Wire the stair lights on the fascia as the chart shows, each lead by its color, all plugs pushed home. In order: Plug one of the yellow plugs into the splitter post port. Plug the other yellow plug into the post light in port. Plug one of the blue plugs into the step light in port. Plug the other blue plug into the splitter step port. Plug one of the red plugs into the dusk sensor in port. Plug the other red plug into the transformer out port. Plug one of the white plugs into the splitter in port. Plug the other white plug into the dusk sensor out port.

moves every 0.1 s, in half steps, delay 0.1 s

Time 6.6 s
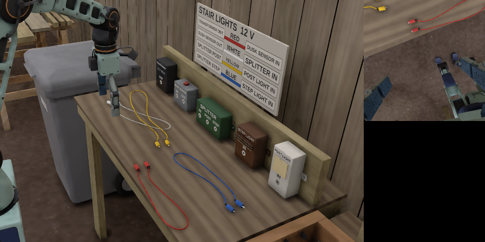C530 R447657546500600500540500409138e409557474

hold
B501501500
B503504501
B505508502
B508512502
B511516502
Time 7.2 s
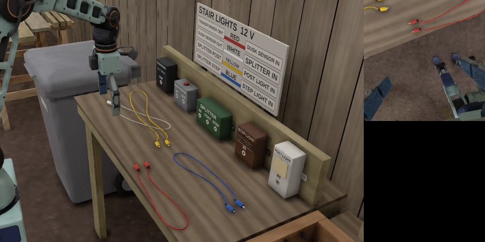C530 R448657548500600500541500409138e409557476

B514519503
B517523504
B519526505
B520528505
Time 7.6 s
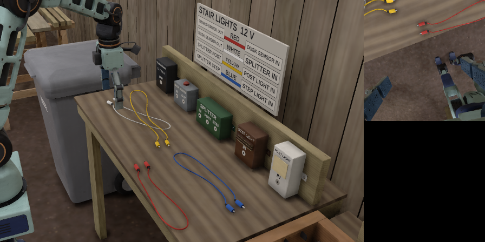C530 R449657558500600500541500409138e411557486

B522531506
B523533506
B524534506
B526536506
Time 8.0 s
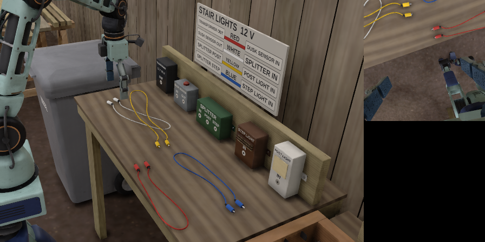C530 R450658576500600500543500410138e414557503

B526537507
B526538507
B527538507
B527537506
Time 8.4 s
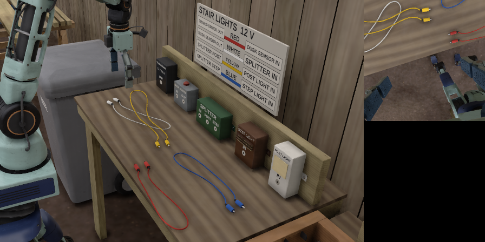C530 R452657597500600500545500411138e417557523

B527537506
B525536507
B524535507
B523533506
